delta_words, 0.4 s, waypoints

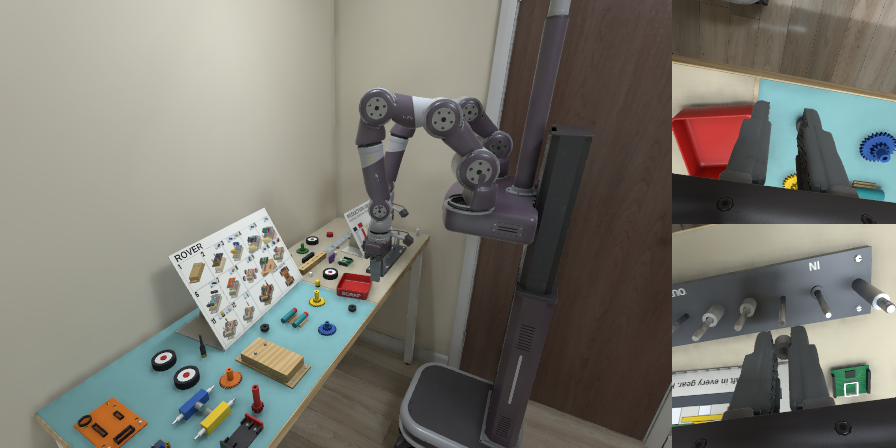R 179 574 1232, 0 100 0, -50 0 -87, 14. L 123 552 923, 0 100 0, -50 0 -87, 24. Base. Camera 684, 0 38 92, 100 1 0

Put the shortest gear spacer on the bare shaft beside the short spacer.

R right 8 down 9 near 5 close 14 L right 0 B500500500
